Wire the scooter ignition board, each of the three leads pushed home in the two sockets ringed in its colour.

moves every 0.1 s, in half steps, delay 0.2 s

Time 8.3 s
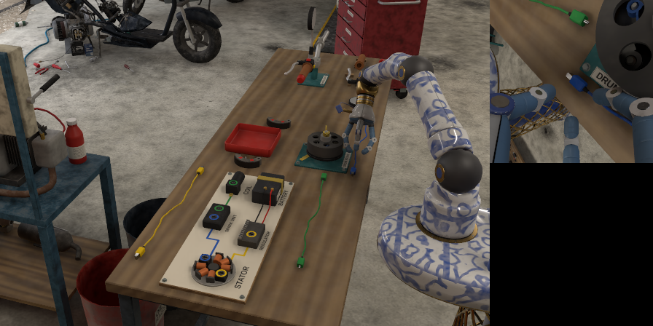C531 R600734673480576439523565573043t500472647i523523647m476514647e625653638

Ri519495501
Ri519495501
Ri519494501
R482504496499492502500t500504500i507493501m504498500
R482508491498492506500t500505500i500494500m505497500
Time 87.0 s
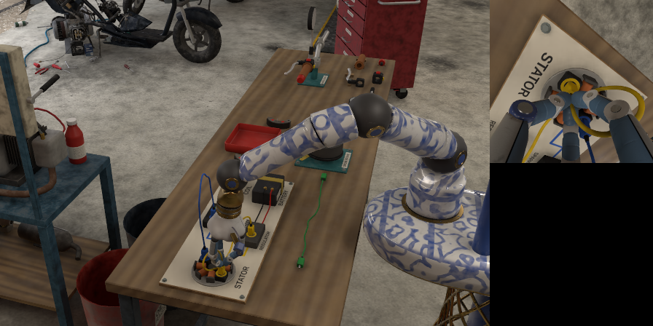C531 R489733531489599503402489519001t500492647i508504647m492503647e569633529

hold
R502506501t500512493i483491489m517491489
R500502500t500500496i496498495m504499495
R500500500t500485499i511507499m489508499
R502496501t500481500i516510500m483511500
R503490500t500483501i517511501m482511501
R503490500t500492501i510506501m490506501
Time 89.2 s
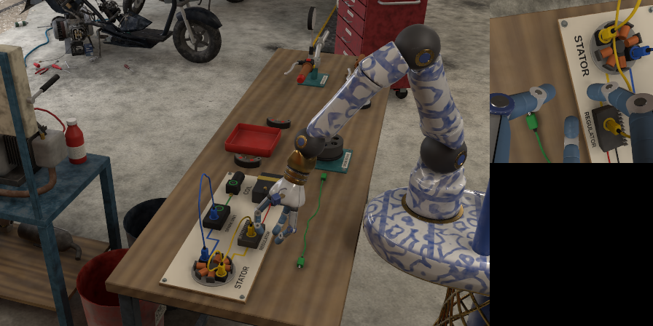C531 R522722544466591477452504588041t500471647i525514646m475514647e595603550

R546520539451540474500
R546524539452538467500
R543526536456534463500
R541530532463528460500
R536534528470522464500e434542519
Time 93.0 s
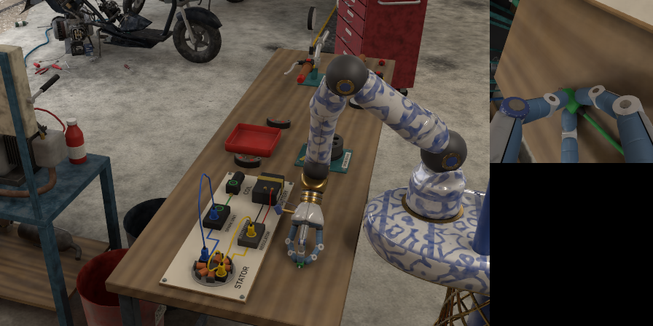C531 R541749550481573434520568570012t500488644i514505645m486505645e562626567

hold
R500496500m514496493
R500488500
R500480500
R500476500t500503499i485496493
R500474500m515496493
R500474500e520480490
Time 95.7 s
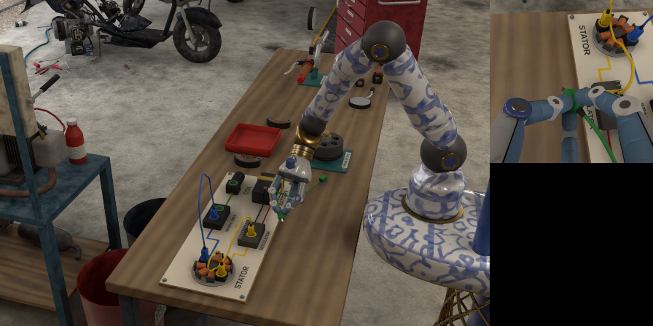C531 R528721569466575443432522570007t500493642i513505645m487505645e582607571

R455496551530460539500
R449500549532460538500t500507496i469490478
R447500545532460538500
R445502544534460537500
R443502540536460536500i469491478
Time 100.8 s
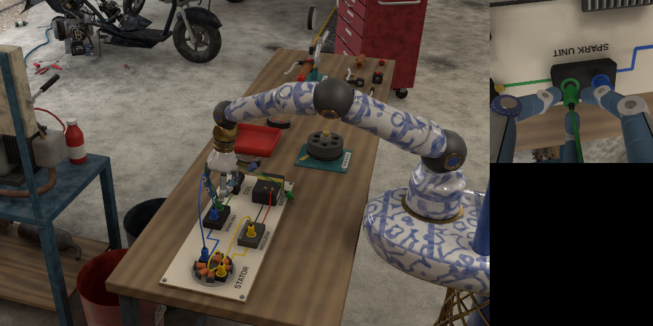C531 R486731600492599494420490441026t500479647i517510647m482511647e555638562

R492498504
R491498505t500505500i495497500m505497500
R493500505t500505500i495497500m505497500
R496500502t500505500i495498500m505497500
Rt500505500i495497500m505497500
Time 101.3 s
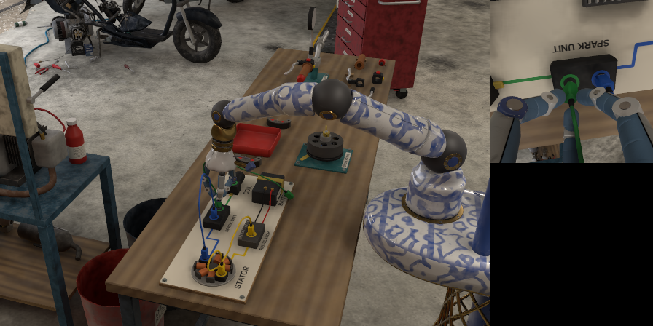C531 R485731601492599494420489441015t500485647i513507647m487508647e554639562

Rt500505500i495497500m505497500
Rt500505500i499500499m501500499
R503502500t500505500
R504504498t500501499i495498498m504498498
R507504495t500505497i488493495m511493495
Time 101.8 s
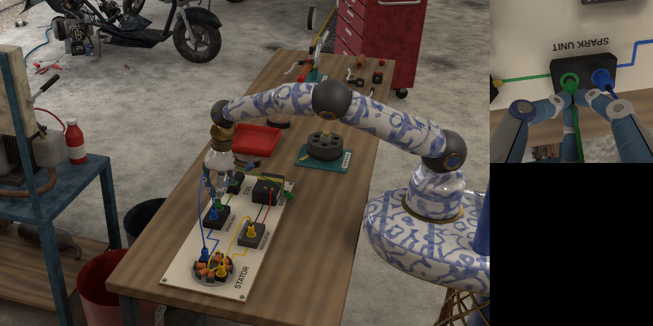C531 R485731601491599494420489441006t500492647i511506648m490506648e554639563

R505504494t500509494i482489490m518490490
R505508497t500513492i479487486m521489487
R504512498
R504516498
R501520498
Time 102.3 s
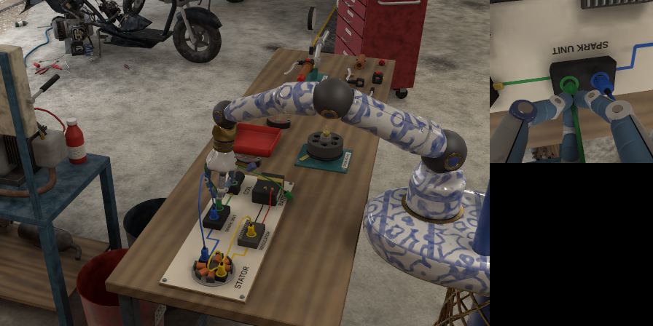C531 R486731601491599494420489441003t500493646i509506648m491504647e554638562

R501524498
R501528498
R501524498
R501530498
R500532500
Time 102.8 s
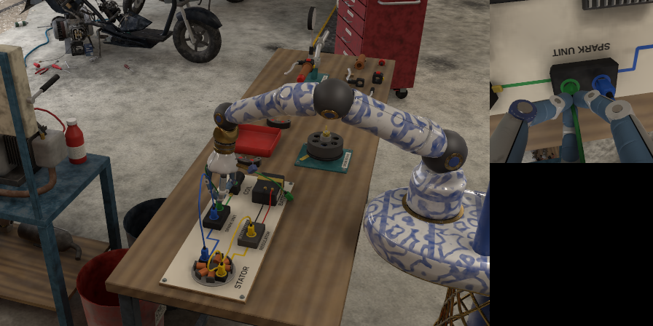C531 R486732600490599494420489441002t500493646i509506648m491504646e554639562

hold
hold
R500520500
R500510500
R500502500
R502494501
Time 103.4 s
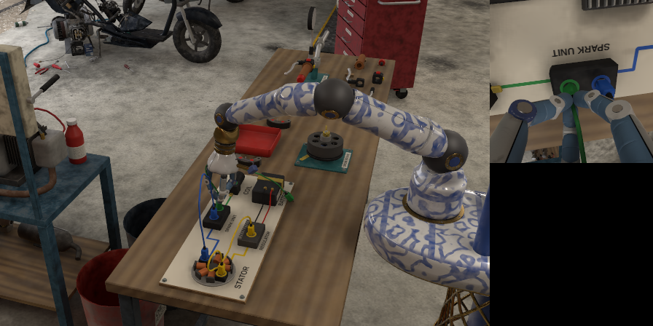C531 R486733600490599494420489441002t500493646i509506648m491504646e554639562

R502490501
R500488503
R499492502
R500500500
R501506498
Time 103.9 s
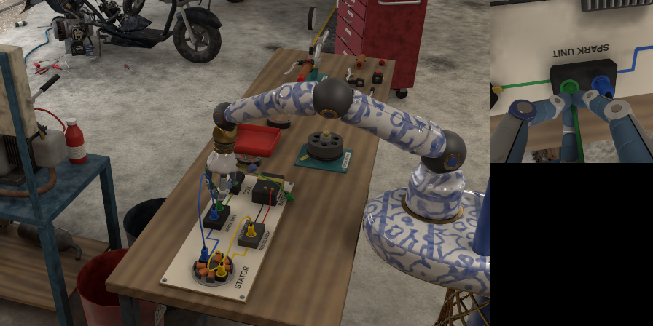C531 R486732600492599494420490441000t500492646i507503647m491503646e555638562

R500510500
R500510500
hold
hold
R500506500t500510494i485493490m516493490
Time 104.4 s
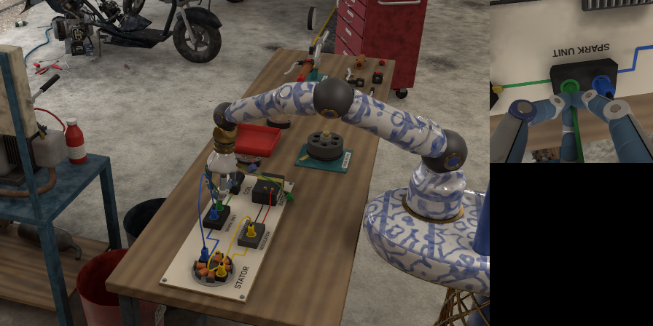C531 R486732600491599494420489441000t500492646i507502646m491503646e554638562

R500502500t500498498i498500496m504500496e498504493
R500498500t500484500i512509500m489508500
R500494500t500480501i517512501m484511501
R500490500t500483501i517511501m483512501
R500490500i509506501m487509501
R502488501t500498500i503502500m491507500
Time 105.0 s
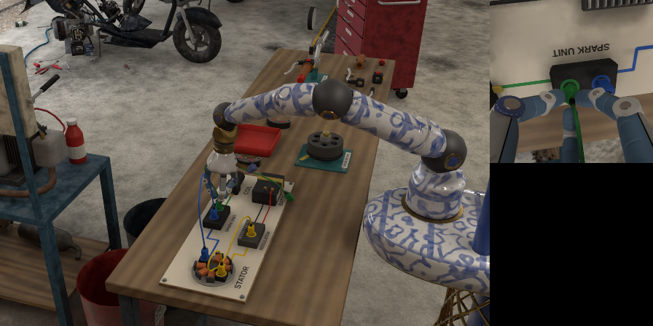C531 R486732600492599494420489441022t500479646i516509646m484508646e554638562

R506480505
R515468507
R524454509m500501500
R541440509501502498500m501500500
R557434509503504492500m502500500
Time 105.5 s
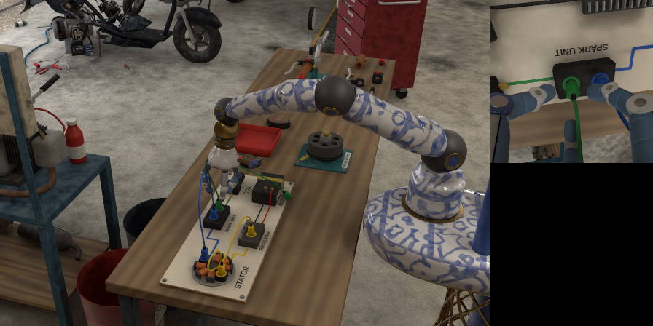C531 R488728601492599494420489441045t500472646i524514646m470517646e556636561

R575438508504510485500m502499500e537456476
R587448510507516478500m502499500
R597466513510524467500m502498500
R602486516515528458500m502498500
R600506525517534450500
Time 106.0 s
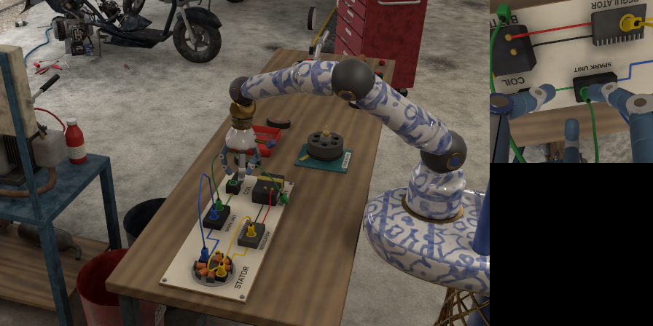C531 R503713603499600497416498446043t500472646i524514646m473516646e565624557

R597520535518538445500m501499500e461554488
R588532546516538447500e449570500
R580536553517536450500
R569534552516530457500
R558530546513524464500
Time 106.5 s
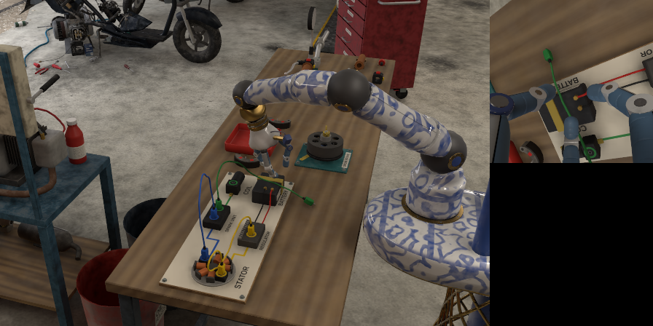C531 R529714610539592504411539475041t500472646i524514646m475514646e560631553

R543524536508518473500
R530518526505512484500
R518512516505506491500
R511506509
R505502504
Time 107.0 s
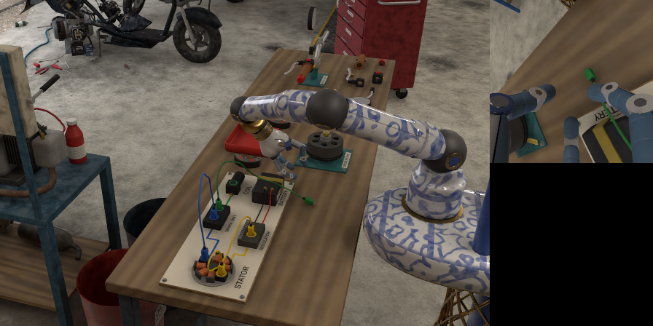C531 R543721621564577502423564497041t500472646i524514646m475514646e552645560

hold
hold
R504506498499502504500t500502500i498499500m502499500
R508514496500506510500t500504500i496498500m504498500
R513528493499510517500t500504500e507486491
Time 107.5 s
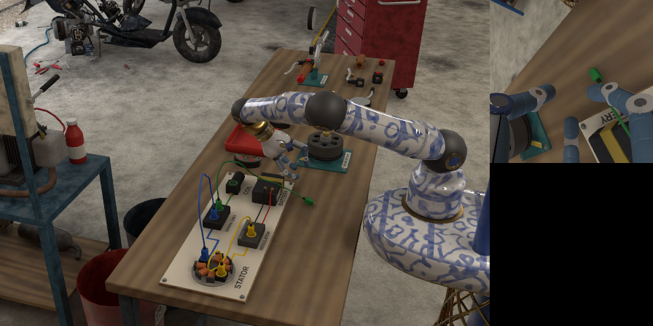C531 R545722622565576502424565498041t500472646i524514646m475514646e551645560

R517538491500512523500t500503499i496498499m504498499e511480486
R521550489501514531500t500501500i499499500m501499500e516472487
R526558487502516537500t500503499i496497499m504498499e519466489
R527558488502516532500t500508497i490494496m510494496
R522552492503512525500t500499501i501500501m499500501
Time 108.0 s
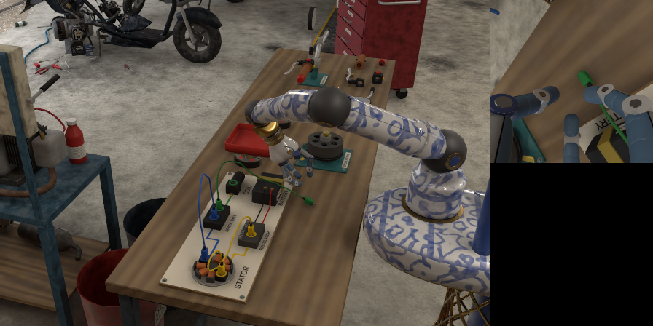C531 R548730620552586497415552505031t500476646i520512646m479512646e553641558

R517540495502508517500i504502502
R512530497500504510500
R507518498
R503510500
R501504498
